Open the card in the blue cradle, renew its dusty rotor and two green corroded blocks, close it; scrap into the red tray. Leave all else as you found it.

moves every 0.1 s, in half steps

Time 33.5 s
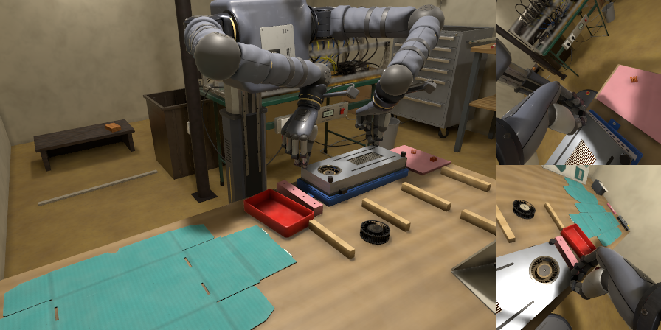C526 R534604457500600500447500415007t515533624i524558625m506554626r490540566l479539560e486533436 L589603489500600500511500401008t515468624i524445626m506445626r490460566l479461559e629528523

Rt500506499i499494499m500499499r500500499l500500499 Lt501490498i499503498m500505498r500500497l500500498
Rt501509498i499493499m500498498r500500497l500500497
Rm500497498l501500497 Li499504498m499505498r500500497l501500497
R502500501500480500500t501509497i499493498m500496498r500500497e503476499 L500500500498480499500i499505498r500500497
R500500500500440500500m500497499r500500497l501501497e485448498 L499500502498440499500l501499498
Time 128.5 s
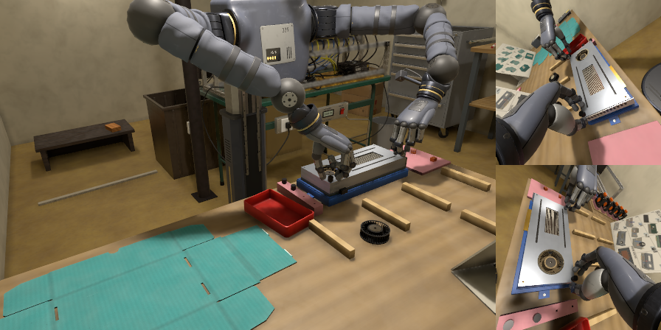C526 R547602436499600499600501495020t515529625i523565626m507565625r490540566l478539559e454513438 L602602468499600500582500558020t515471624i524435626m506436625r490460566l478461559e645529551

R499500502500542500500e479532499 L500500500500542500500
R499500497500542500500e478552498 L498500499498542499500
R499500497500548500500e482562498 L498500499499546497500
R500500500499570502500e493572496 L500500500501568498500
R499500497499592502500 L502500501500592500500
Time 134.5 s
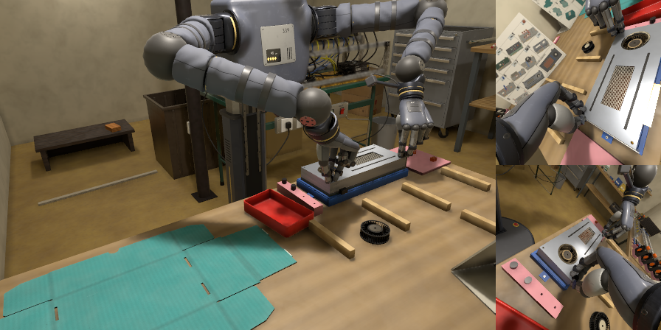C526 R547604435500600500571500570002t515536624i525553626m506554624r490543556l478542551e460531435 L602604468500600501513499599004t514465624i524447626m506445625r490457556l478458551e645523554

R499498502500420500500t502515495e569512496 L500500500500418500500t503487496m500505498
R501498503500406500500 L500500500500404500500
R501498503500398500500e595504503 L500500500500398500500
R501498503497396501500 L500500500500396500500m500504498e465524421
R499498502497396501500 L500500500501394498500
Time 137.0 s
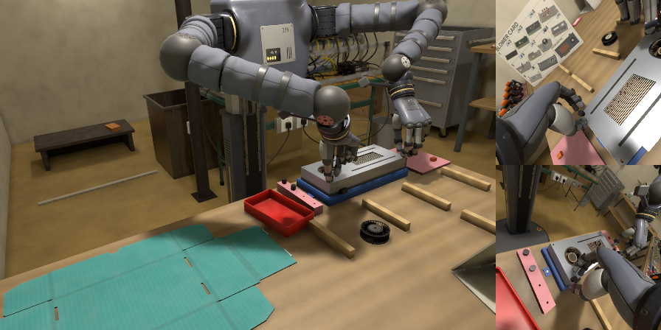C526 R547602436499600500554500584020t515529624i524565625m507564625r490540565l478540558e468532435 L602603468501600501491499600020t514471624i523436625m506436625r490461564l479461559e644524550

R498500499498580499500r500500501 L502498501501580503500r500500502e499446513
R499500502499558497500r500500501l501500501 L503498499499558502500
R500500500501546498500 L501500498499544502500r500499501
R500500500500542500500 L503500499500540500500r500499501
R500498500500542500500 L504498498500542500500e502508501
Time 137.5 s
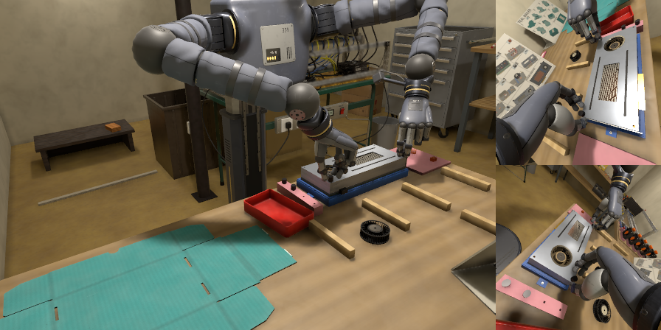C526 R547602436500600500588500547020t515529625i524565625m507564625r490540566l479539559e455528436 L602602468501600501540499591020t514471624i523436625m506436625r490460566l478461559e643513551

R499500502499544502500 L501498498500544500500e511548512
R500502500499546502500 L499502502500546500500
R500500500500546500500e500452504 L501502503500548500500
R500500500500546500500 L502500501500548500500
R500500500500546500500e510458504 L500498500499548502500
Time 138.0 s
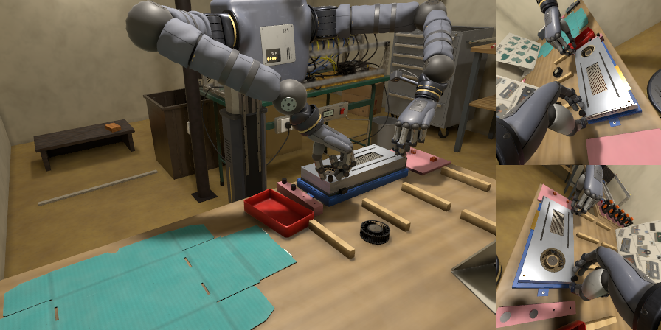C526 R547602435500600500600500510020t515529625i524565625m507564625r490540566l479539559e453517437 L602602468500600501572499569020t514471624i523436625m506436625r490460566l478461559e645526552

R499500502500546500500e496488502 L498500499499546502500
R499500502500546500500 L498500499500546500500
R498500499500546500500 L498500499498546499500
R499498497500546500500 L500500500498544499500
R500500500500556500500 L500500500501554498500
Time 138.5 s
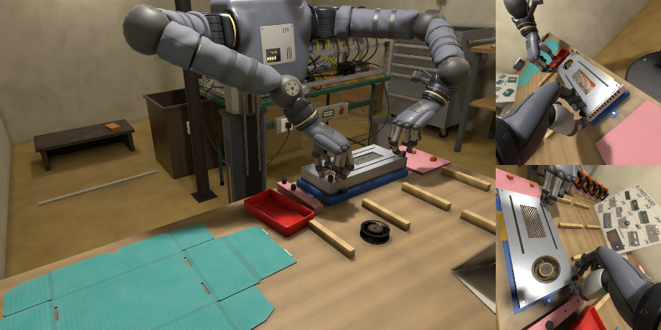C526 R547602436499600500593501463020t515529625i524565625m507564625r490540566l479539559e451518438 L602602468500600500596500528020t514471624i523436625m506436625r490460566l478461559e643533546

R502500501500574500500 L502500501501574498500e472514440
R501500498500590500500 L500502500500588500500
R501500498500600500500e562524487 L500500500500598500500e452506420
R501500498499604502500 L500500500501604498500
R500500500499606502500e597518493 L500500500501606498500e439496421
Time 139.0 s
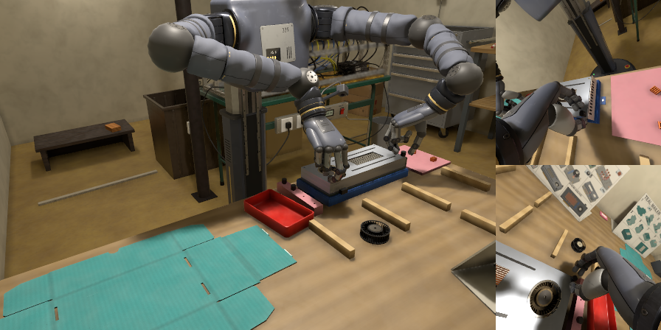C526 R547602435500600500540500409020t515529625i524565625m507564625r490540566l479539559e463527435 L602602467500600499588500453020t514471624i523436625m506436625r490460566l478461559e632535527

R499502502499606502500 L500502500501606498500
R500500500501606503500e594526505 L501500498499606497500e449488446
R501502503501598503500 L500502500499598497500
R501506503501572503500e558520509 L500504500501572498500
R501508503501544503500e535502505 L502508501501544498500
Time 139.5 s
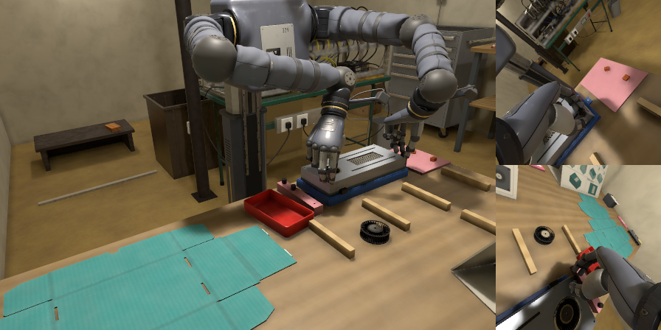C526 R547603436500600500452500413020t515529625i524565625m507564625r490540566l479539559e484534436 L602603467499600500516500401020t514471624i523436625m506436625r490460566l478461559e620534514

R499504502500520500500 L502504501501520498500
R499502502
hold
hold
Rt500505500i500495500m500496500 Lt501495500i500505500m500505500
hold
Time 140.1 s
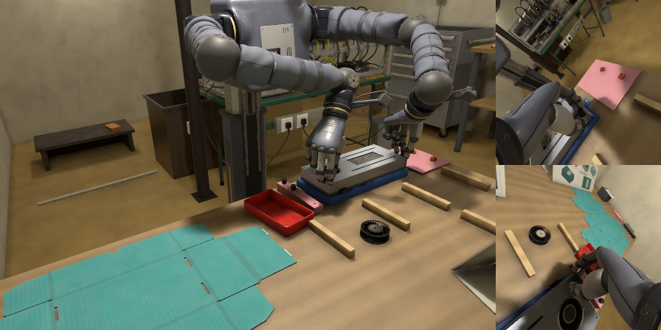C526 R547604436500600500447500415019t515530625i524564625m507564625r490540566l479539559e486533436 L602603468500600500511500401019t515470624i523437625m506436626r490460566l478461559e619534513

Rt500505500i500495500m500496500 L500500500i500505500m500505500
Rt500505500i500495500m500495500 Lt500496500i500505500m500505500
Rt500505500i500495500 Lt500496500i500505500m500505500
Rt500500499i500494500m500495500 Lt500501500i500505500m500506500
Ri500499499m500495500 Li500503500m500506500
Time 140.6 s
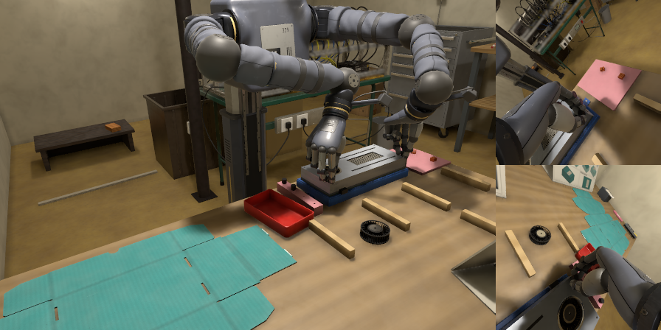C526 R547603436500600500447500415007t515535625i524557626m507557625r490540566l479539559e486533436 L602603468500600500511500401007t515466625i524444626m506444626r490460566l478461559e619534513

Rm500495500 Lt500495499i500502499m500502499
Rt500503500i499496499m500500499 Lt501490497i499504498m500503497r500500498l500500499
Rt500508498i499494499m500500499r500500499l500500499 Lt501486496i499506497m500504496r500500497l501500497
Rt500511497i498492498m499498498r500500497l500500497 Lt501490497i499505498m500504497
Lr500500497l501499497
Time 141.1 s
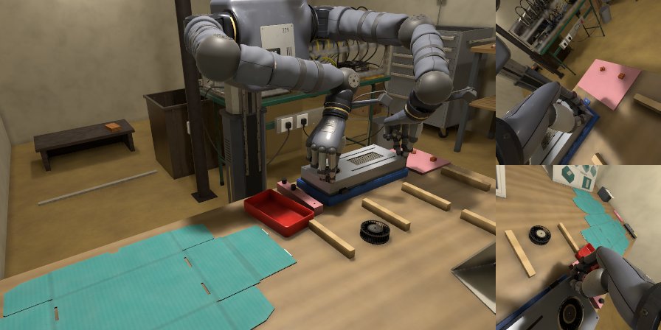C526 R547604436500600500447500415005t515535624i524556626m507555625r490540566l479539559e486533436 L602604467500600500511500401004t515465624i524445625m507445625r490460564l479461557e619534513

R500500500500488500500r500500497 L500500500500488500500r500500497l501499497
R500500500500450500500t501510497r500500497l501501498 L500500500498450499500e514504511
R500500500500414500500l501501498 L500500500497414501500r500500497l500500498
R500500500500398500500t502510497m500497499r500500497l501501498e424468492 L499500502499398502500e544510540
R500500500500396500500t502511497r500500497l500500498 L499500502501396503500t502490497i498506498m499505498r500499497l500500498
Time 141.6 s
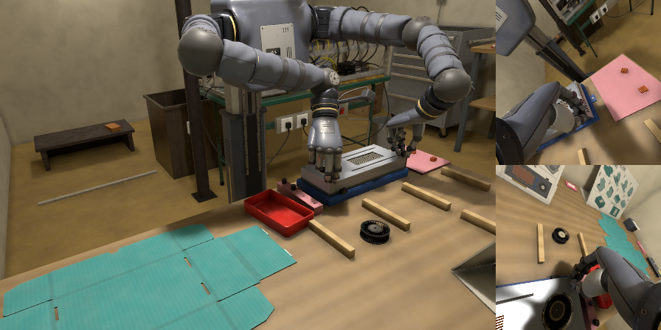C526 R547604436500600500499500400004t514536624i524555626m506554624r490540561l479540555e475529435 L602604467500600500561499421005t515465624i524445625m507445625r490460559l479460554e625535519

R500500500500398500500t502512496i499492497m500496498l500500498e407474500 L500500500500398500500t502488497m499506498l500499498
R499500502501398498500t502513496r500501497l500500498 L500500500500398500500t502487496i498506498
R499500502501396498500i498492497l500501498e420476511 L499500502499396502500r499499498e558496584
R502500501501400498500 L499500502499400502500l500499499
R501500503501412498500 L500500500499412502500
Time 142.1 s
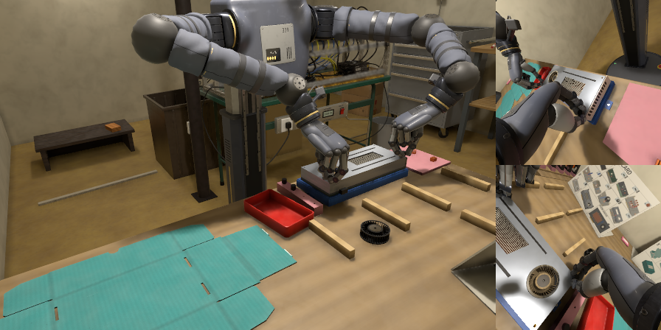C526 R547604436499600500581501441003t515537624i524555625m506554624r490541557l478541551e454522437 L602604468501600500600499504004t515464624i524445625m506446625r490458557l478459551e639535539

R501500503501420498500r500501499e497450508 L500500500499422502500r500498499e527482562
R502500504501432498500e532426506 L500500500500432500500
R501498503500448500500e537438505 L499500502500448500500
R502498501500460500500r499502499e516482501 L499500502497460501500
R502500501500464500500 L498500499497464501500
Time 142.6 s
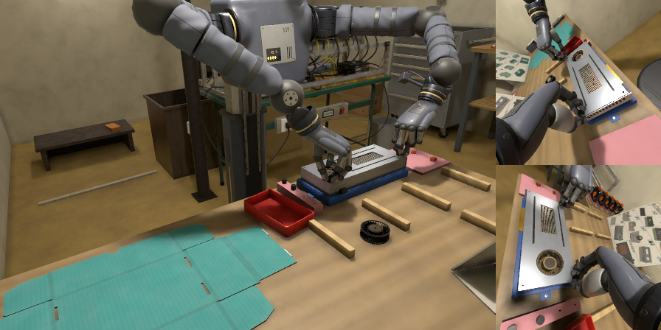C526 R547604435499600500600501494003t514536624i524555625m506554624r490542556l478541551e457510438 L602604468500600500582500558004t515464624i524445625m506446625r490457556l478458551e644530551

R502498501501462498500t503511497i498493498e473558495 L498500499500464500500
R501498503501462498500t503512496 L498500499500464500500e499464502
R501498503500460500500 L500500500501460498500
R501498503500456500500t502510497i499494498m500498499 L500500500501456498500
R501498503500452500500t502511496i499493497m500497498 L500500500500454500500m500504498e494458494
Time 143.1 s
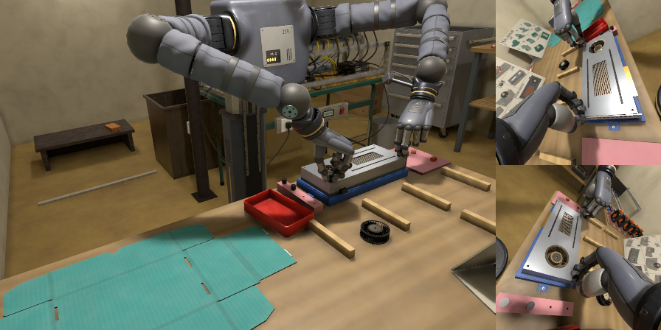C526 R547604435500600500595500530003t515536624i524555626m506554624r490543556l478541551e453524437 L602604467501600500555499583004t515465624i524445625m506446625r490457556l478458551e644520552

R501498503500452500500t502513496i498492497m500496498 L499500502500456500500e498480499
R502498504500450500500t502512496 L499500502502452501500e505516508
R501500503500444500500t502511497i498494498m500497499 L497500501502444501500e512554519
R501500503500438500500t502512496i498493497m500496499 L500500500500436500500e512576519
R501500503500432500500 L500500500498430499500
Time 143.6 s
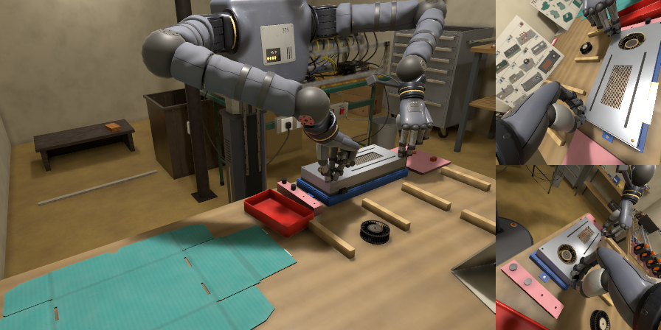C526 R547603435500600500573500568003t514536624i524554626m506554624r490543556l478541551e461530435 L602604468500600501516499599004t514465624i523445625m506446625r490457556l478458551e646526555

R499500502500418500500 L500500500498416499500e493558481
R500500500500404500500t503513496 L500500500500402500500
R502502501500396500500e601506505 L500500500500396500500
R500502500497396501500 L500500500501396498500
R499500502497396501500 L500500500501396498500e458516414
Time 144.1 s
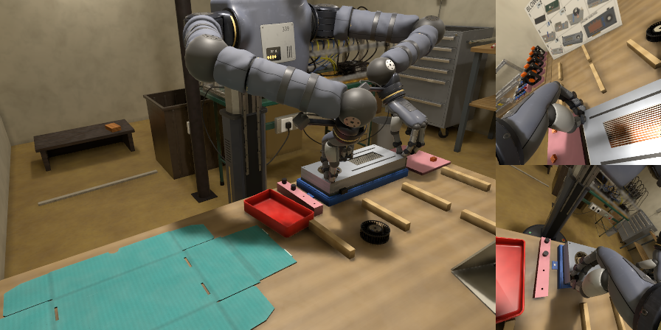C526 R547603436501600500489500599003t515536624i524555625m506553625r490543556l478541551e483533436 L602604467499600500430500572004t514465624i524445625m506446625r490457556l478458551e641538542

R499500502499396502500e582490516 L500498500501394498500t503486495i499507497m500504498
R500498500499396502500 L500498500503394499500e449506420
R500496500496406502500 L499498502503406499500e452482430
R499496502496442502500 L499494502501442498500e470468455
L500492500
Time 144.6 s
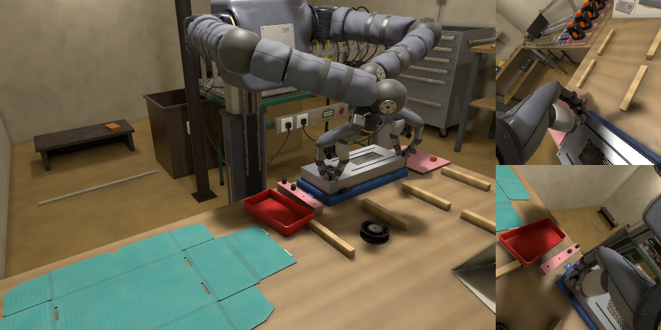C526 R547603436501600500420500560003t515536624i524555626m506553625r490543556l478541551e497531439 L602603468500600499400500498004t515464624i524445625m506445625r490457556l478458551e629536524

hold
hold
R501498498500500500500
Rt501513495m500497498
hold
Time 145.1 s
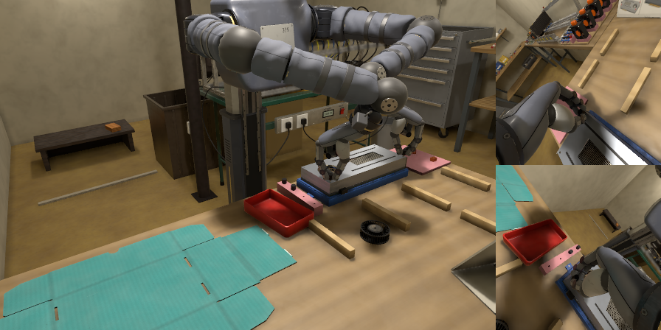C526 R547603436500600500419500558003t515536624i524555626m506554625r490543556l478541551e498530440 L602603467500600500400500496004t515464624i525445625m507445625r490457556l478458551e629535524

L499500502
Rt501508498i499494498m500498499
hold
hold
R493478500500510500500i498494498 L497472501500504500500e499456494
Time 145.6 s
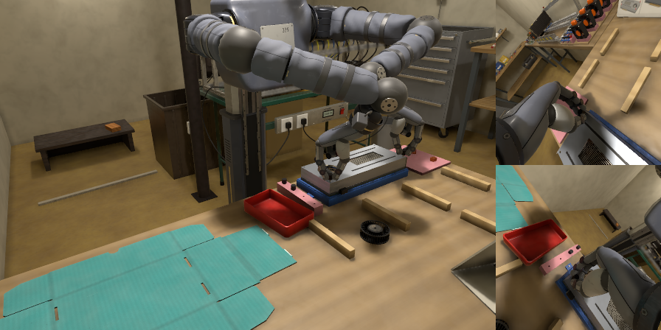C526 R547602436500600500419500558003t515537624i525555626m506555625r490543556l478541551e498530440 L602603468500600500400500496004t515464624i525445625m507445625r490457556l478458551e629535524

R484458499500526500500 L490448501500512500500
R468466499500550500500 L471454501500540500500e504450505
R456488498500570500500 L454478502502568501500e510468514
R453502496500580500500 L447494502500580500500e513478517
R453510496502582501500 L445500501500582500500e515490521
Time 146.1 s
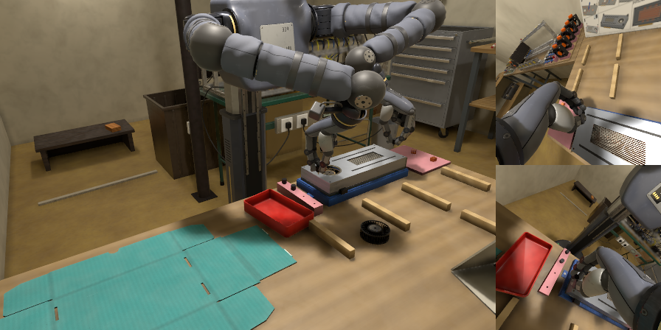C526 R538597435500600499457501590003t515537624i524555626m506555625r490543556l478541551e481528436 L593595468500600500408500540004t515464624i525445625m507445625r490457556l478458551e631524526

R460520496500574500500e410510493 L445496501500582500500e515496521
R467538500500558500500e429514500 L446496503500582500500
R481546500500534500500e464520501 L446498503499582502500
R493548500e489524502 L447500502500582500500
R501536498e507516500 L449498498500580500500
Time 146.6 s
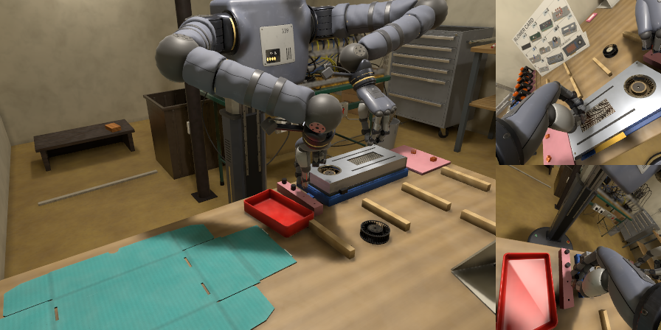C526 R531607435500600500500500600003t515537624i524555626m506555625r490543556l478541551e466533435 L578594468501600500462500593004t515464624i525445625m507445625r490457556l478458551e635522532

R503528499 L451498499501578503500
R500516500 L456500503501568503500
L464498501499554502500e505488508
L479500499499530502500
L494500498500510500500
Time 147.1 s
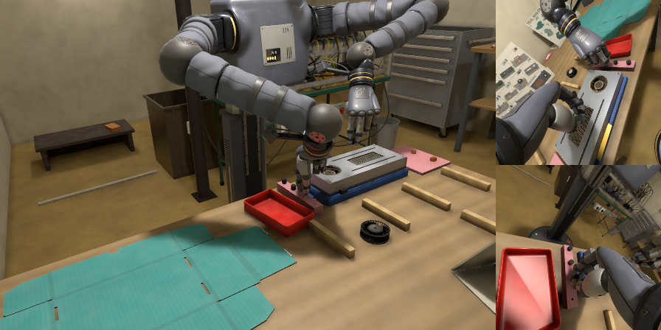C526 R531610434500600499499501600003t515537624i524555626m506555625r490543556l478541551e467534435 L568594468500600500515500599004t515464624i525445625m507445625r490457556l478458551e636519534

L500500500
hold
hold
R499502502t502509497i498493497m500496498
R497504501
R497506501
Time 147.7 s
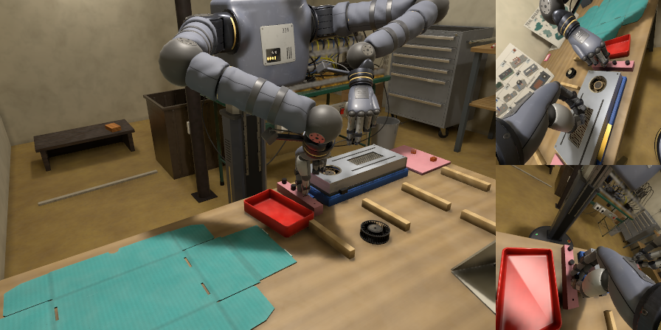C526 R531611434500600499499501600003t515537624i524555625m506555625r490543556l478541551e467535435 L568594468500600500517500599004t515464624i525445625m507445625r490457556l478458551e636519534

R500506500i498493498 Lt503487496i497509497m499504499
R500508500
Rt502510497i498492498
R500506500t502512496i498492497m500496498
Rt502513495i498491496m500495498
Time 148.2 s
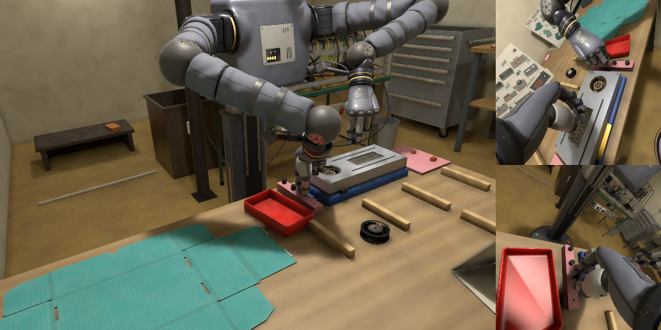C526 R531611435500600499499501600003t515537624i524555626m506554624r490543556l478541551e467535435 L568593468500600500517500599003t516463624i524444626m506445626r490457556l478458551e636519534

hold
R500504500
Rt502513496
R498504499
hold
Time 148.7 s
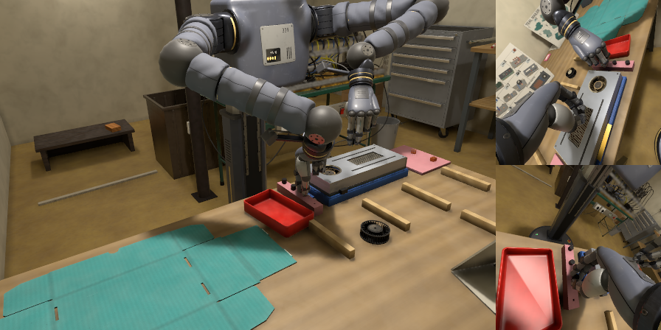C526 R531611435500600499499501600002t515537624i525554625m506554624r490543556l478541551e467535435 L568594468500600500517500599003t516463624i524444626m506446626r490457556l478458551e636519534

hold
R500498500
R500496500 Lt501488496i498510496m500503499
R499496497503502499500t502511496i497493497m500496498
Rt502509497i498494498m500497499
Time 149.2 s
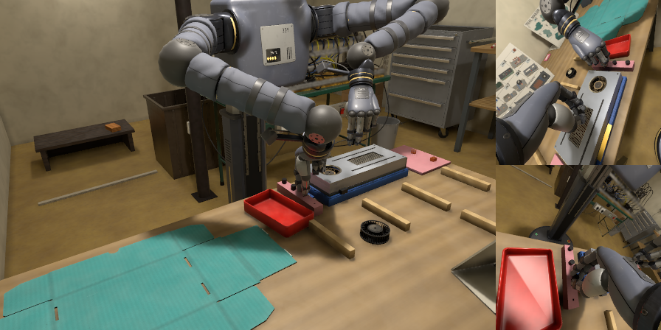C526 R531611434500600500500500600003t515537624i524555625m506554625r490543556l478541551e467535435 L568594468500600500517500599003t515463624i524444626m506445626r490457556l478458551e636519534

hold
hold
Ri498492497
R500502500
R500506500
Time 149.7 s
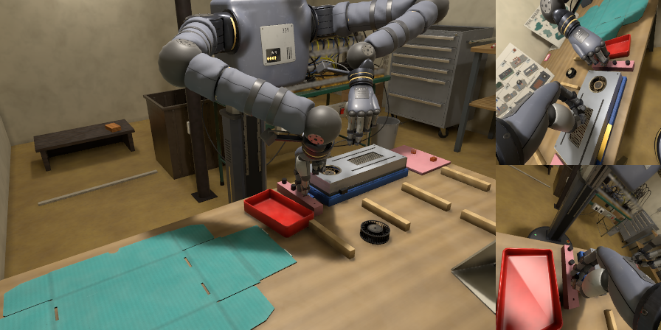C526 R531611434500600501500499600003t515537624i524555626m506554625r490543556l478541551e467535435 L568594468500600500517500599003t515463624i524444626m506445626r490457556l478458551e636519534

R500508500
R500508500
R500506500
R500504500
R500504500
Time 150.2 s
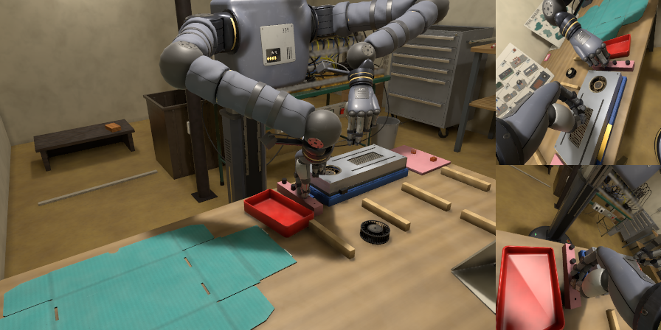C526 R531613434500600501500499600003t515536624i524555626m506554625r490543556l478541551e467536435 L568594468500600500517500599003t515463624i524444626m506445626r490457556l478458551e636519534

hold
R500504500
Rm500497498
Rt502511497m500496498
Rt502512496i497492497
Rt503514496i497491497m500495498
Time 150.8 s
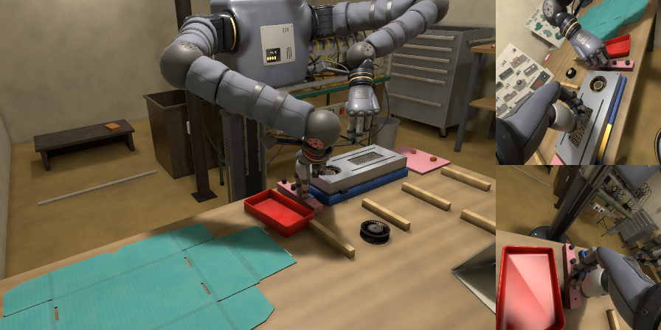C526 R531613434500600501500499600003t515536624i524555625m506554625r490543556l478541551e467536435 L568594468500600500517500599003t515463624i524444626m506445626r490457556l478458551e636519534

hold
R500500500
hold
hold
hold
Rt502511496i498492497m500496498
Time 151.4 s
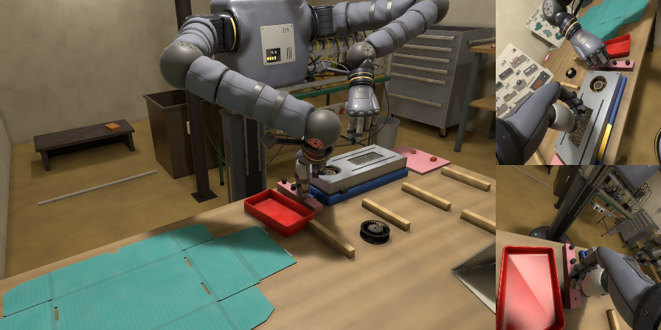C526 R531612434500600501500499600003t515537624i524555626m506554625r490543556l478541551e467536435 L568594468500600500517500599003t515463624i524444626m506445626r490457556l478458551e636519534

Rt501505499i499497499m500498499
Rt500499500i500501500m500501500 Lt500488496m500504498
Rt500498500i500502500m500502500
Rt500497500i500503500m500503500
Rt500496500i500504500m500505500
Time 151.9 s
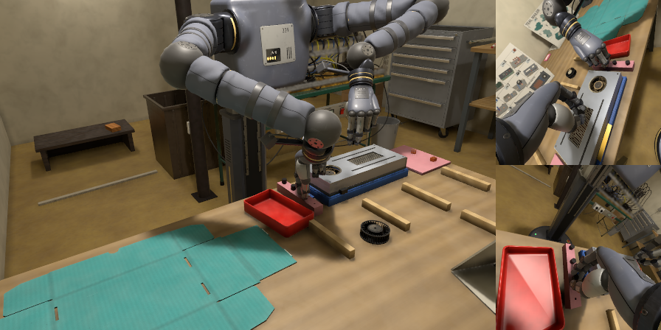C526 R531612434500600501500499600008t515534624i524557626m506557625r490543556l478541551e467536435 L568594468500600500517500599003t514463624i524445626m506445626r490457556l478458551e636519534

Rt500493500i500509500m500509501r500498504l500499502
Rt500492500i500510499l501498505
Rt500493500i499508499m500504500r500498507l500499504
Ri500502500r500500504
Ri500498500r500500504l500500502
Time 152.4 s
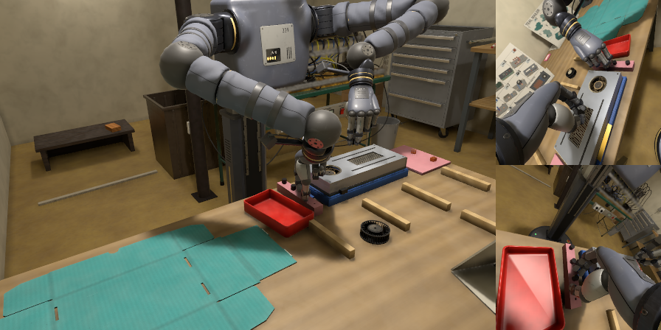C526 R531613434500600501500499600024t515526624i524567625m506564625r490541562l478540556e467536435 L568594468500600500517500599003t514463624i524445625m506445626r490457556l478458551e636519534

R500496500
R500490500i500498500r500500502
R500470500498502499500t500503500r500500502l501500502
R496448500498506499500
R475444494500532500500t500504500r500499501
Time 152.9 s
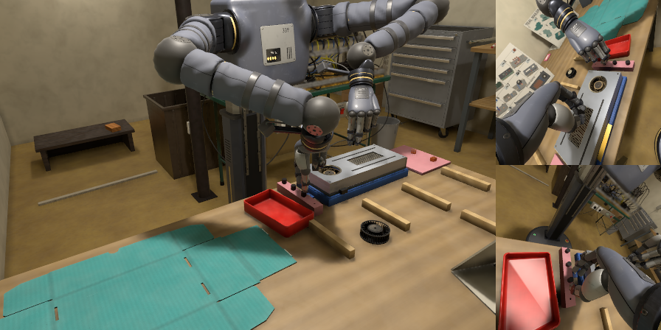C526 R530605434501600500505500600021t515528624i524565625m506564625r490541565l479540558e465533435 L568594468500600500517500599003t514463624i524445625m506445626r490457556l478458551e636519534

R454456487502562501500t500502500r500499501l500500501e404474513 L498500499
R441472481500578500500e386476523 L482500479500506500500t502488496
R436482481500584500500l500499501e379486534 L461500454500512500500
R436486481500584500500e382492544 L445502427500516500500
R439486480500584500500 L433502412500520500500
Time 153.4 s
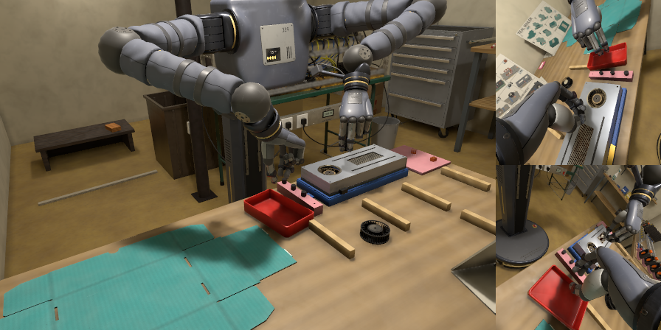C526 R514598429500600499571501570020t515529624i524564625m506564625r490540566l478539560e435528442 L559594456500600501526499597003t514463624i524445625m506445626r490457556l478458551e630519525

R441486481500584500500 L426502403500524500500
R440488483500584500500 L425502402497524501500
R441486484500580500500 L427502406497522501500e419514434
R446488485502576501500 L433504412499522502500e419514444
R455490485502564501500e447504554 L446520428499518502500
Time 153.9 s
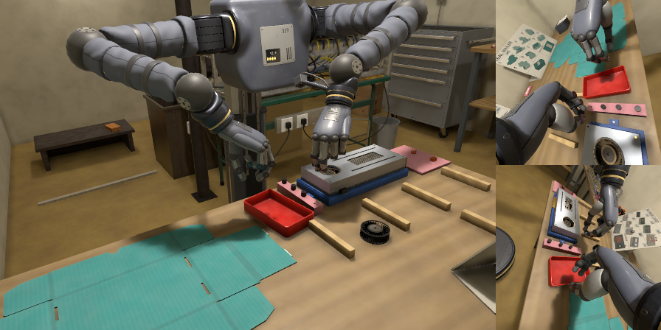C526 R498595424499600500600501503020t515529624i524564625m506564625r490540566l478539560e411529460 L539595431500600501546500589003t514463624i524445625m506445626r490457556l478458551e609522506

R463490488500552500500e460500544 L463542446497512501500e450554471
R478494493500532500500 L483556470498506499500e472570485
L496558491e493570500
R502500501 L503548499e501560506
R502498501500500500500 L503536499e504550509
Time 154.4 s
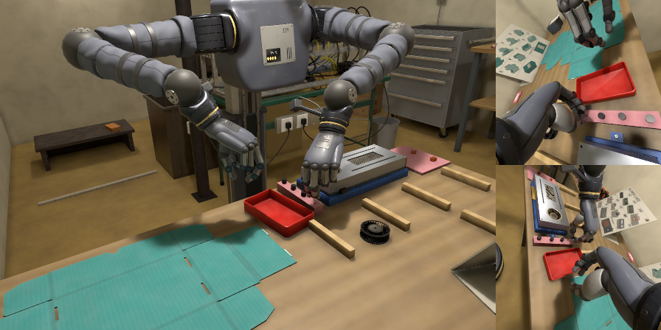C526 R495594423500600500599500483020t515529624i524564625m506564625r490540566l478539560e405529466 L536609426500600500550500587003t514463624i524445625m506445626r490457556l478458551e601538502

L502520501e503532507
R500500500 Le502514504
L500500500
hold
Lt503487496i498510496
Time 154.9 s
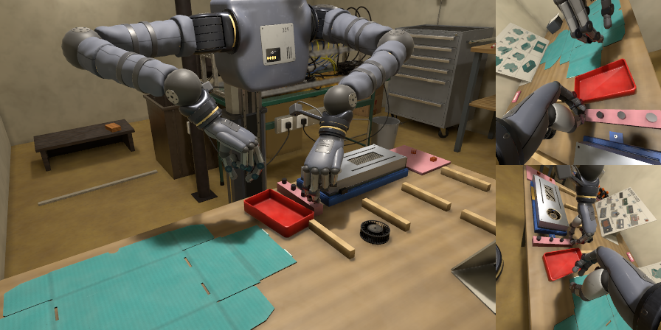C526 R495594422500600500599500483020t515529624i524564625m506564625r490540566l478539560e405529466 L536610426500600500550500587003t514463624i524445625m506445626r490457556l478458551e602542503

L500502500
L500504500
L502508501
L502510501
L500510500
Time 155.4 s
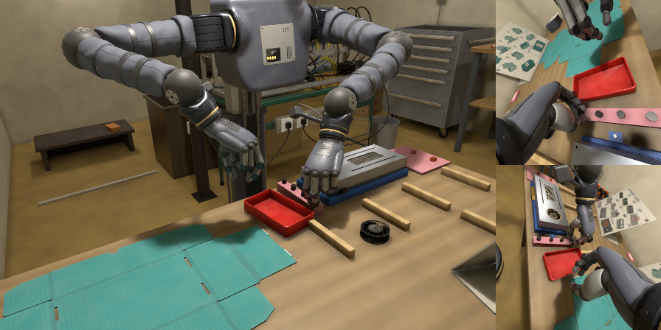C526 R495594422500600500599500483020t515529624i524564625m506564625r490540566l478539560e405529466 L536612426500600500550500587003t515463624i524445625m506445626r490457556l478458551e601543503

L500508500
L500506500
L500508500
hold
L502506501
hold
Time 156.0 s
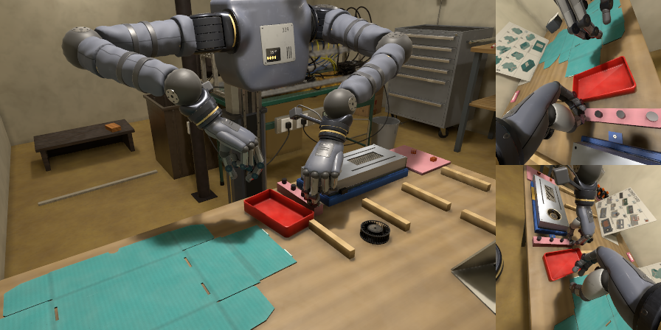C526 R495594423500600500599500483020t515529624i524564625m506564625r490540566l478539560e405529466 L536612426500600500550500587003t515464624i524445625m506445626r490457556l478458551e601543503

hold
R500500500
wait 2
Rt500499500i500502500
Rt500488502i501516501m501508501r500500503
Rt498465500i500538497m500530500r499506523l501498509
Rt499449491i499553487m499549493r497537546l497515537
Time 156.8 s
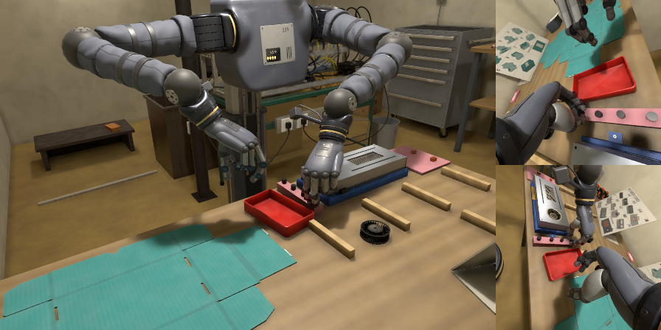C526 R495594423500600500599500483063t514508626i524590625m506582626r490541580l479537565e405529466 L536612426500600500550500587003t515464624i524445625m506446626r490457556l478458551e601543503

Rt500450483i497546483m498551486r494575539l493555543
Rt499466482i497527486m498538483r498577517l488581518
Rt501484488i498513491r501558492l490569490
Rl497534482
Rt501498497l502511490
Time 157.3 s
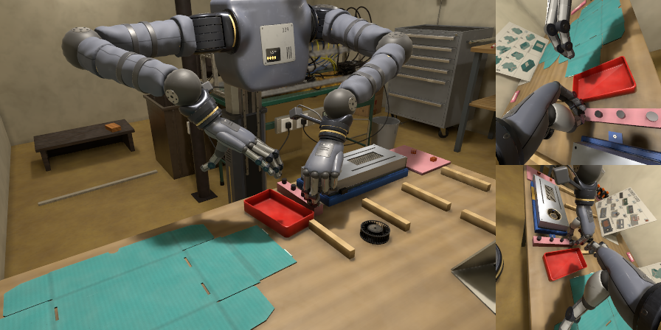C526 R495594423500600500599500483096t514465607i521629608m504629609r487628606l467619590e405529466 L536612426500600500550500587003t515464624i524445625m506446626r490457556l478458551e601543503

Rl503505495 L500500500500500500500
Rl501504495
Lt503486495i497510496
hold
Rt500504504i500495504m500495504r500495504l502495506 Lt502490497i498507497m500503499
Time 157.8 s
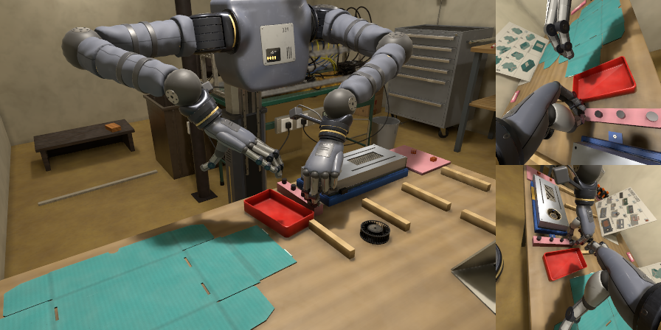C526 R495594423500600500599500483096t515464606i521629607m504630608r488630605l469624584e405529466 L536612426500600500550500587003t515464624i523445625m506446626r490457556l478458551e601543503

Rt500504505 Lt500497499i500502499m500501499
Ri500496504m500496504r500495504 Lt500501500i501499500m500499500
Rt500503503i500496504m500496504r500496504l501497503 Lt500502500i500498500m500497500
Rt500503502i500496503m500496503r500496504 Lt500503500i500497500m500496500
Rt500503503i500496503m500497503 Lt500504500i500495500m500494500
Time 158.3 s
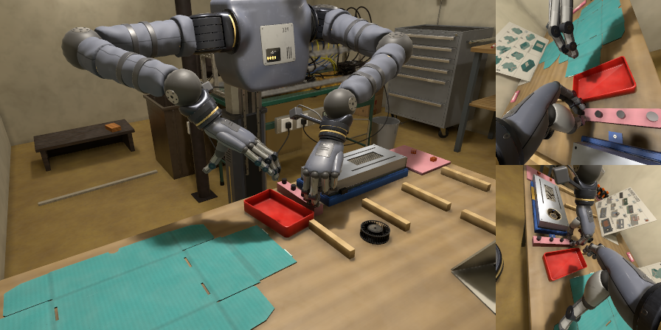C526 R495594422500600500599500483096t515470612i521622614m504622615r488623612l472618592e405529466 L536612425500600500550500587009t515466624i524442625m506442626r490457556l478458551e601543503

Rt500503502i500499500m499500500 Lt500508500i500493500m500492500r500501502l500501501
Rt500501500i500498501m500499500 Lt500508500m500494500r500502506l501502505
Rt500501500i500500501m500499500 Lt500502500r500502504l500502504
Rt500501501i500499501m500498501 Lr500502506
Rt500506503i500497501m500497501 Lm501500500r500501505l501502503
